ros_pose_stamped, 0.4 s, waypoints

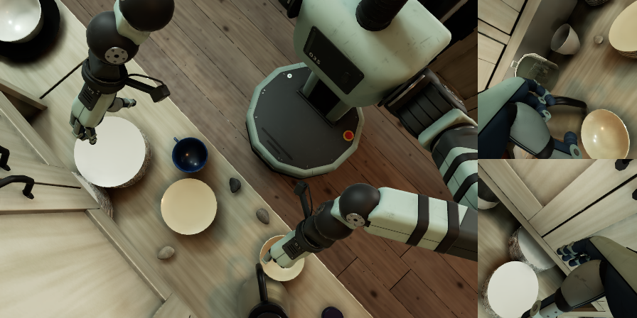R 545 -182 391, 0 0 -100, 100 0 0, 81, tips 13 -10 103, 18 89 104, 3 90 105, -11 90 102. L 469 221 214, 1 11 -99, -100 8 0, 29, tips 13 -11 93, 13 -67 92, 5 -36 62, -9 -34 55. Camera 475 94 1048, -8 -10 -99, -73 68 -1
right_pose: {position: {x: 0.5454, y: -0.1817, z: 0.3910}, orientation: {x: -0.707, y: -0.707, z: 0.001, w: 0.000}}
right_gripper: {position: 0.0806}
right_thumb: {thumb_x: 0.0125, thumb_y: -0.0103, thumb_z: 0.1033}
right_index: {index_x: 0.0178, index_y: 0.0890, index_z: 0.1043}
right_middle: {middle_x: 0.0033, middle_y: 0.0896, middle_z: 0.1053}
right_ring: {ring_x: -0.0106, ring_y: 0.0899, ring_z: 0.1022}
left_pose: {position: {x: 0.4692, y: 0.2205, z: 0.2144}, orientation: {x: -0.676, y: 0.735, z: 0.037, w: 0.040}}
left_gripper: {position: 0.0287}
left_thumb: {thumb_x: 0.0132, thumb_y: -0.0105, thumb_z: 0.0925}
left_index: {index_x: 0.0134, index_y: -0.0672, index_z: 0.0919}
left_middle: {middle_x: 0.0048, middle_y: -0.0364, middle_z: 0.0618}
left_ring: {ring_x: -0.0086, ring_y: -0.0339, ring_z: 0.0553}

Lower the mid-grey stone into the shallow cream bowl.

right_pose: {position: {x: 0.5457, y: -0.1819, z: 0.3911}, orientation: {x: -0.707, y: -0.707, z: 0.000, w: 0.000}}
left_pose: {position: {x: 0.4539, y: 0.1740, z: 0.0712}, orientation: {x: -0.646, y: 0.754, z: 0.079, w: 0.089}}
left_gripper: {position: 0.0302}
left_thumb: {thumb_x: 0.0122, thumb_y: -0.0097, thumb_z: 0.0913}
left_index: {index_x: 0.0124, index_y: -0.0689, index_z: 0.0917}
left_middle: {middle_x: 0.0048, middle_y: -0.0363, middle_z: 0.0618}
left_ring: {ring_x: -0.0087, ring_y: -0.0339, ring_z: 0.0556}
